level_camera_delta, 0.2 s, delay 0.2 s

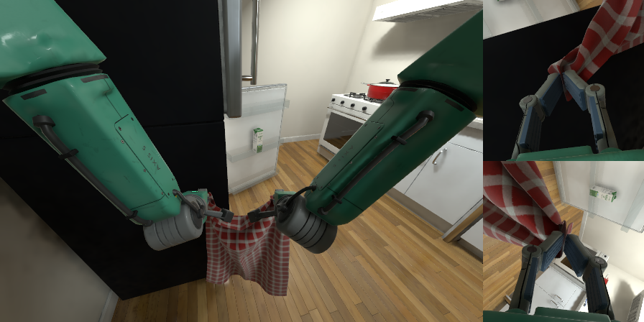R 109 359 356, 0 58 82, 0 -82 58, 3. L -112 358 357, 0 57 82, 0 82 -57, 3. Base. Head 0 32. Camera 1254, 0 53 85, 100 0 0

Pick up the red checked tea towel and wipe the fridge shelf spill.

R499500500500500500497 L499500500500500500497 B531512503 E501500
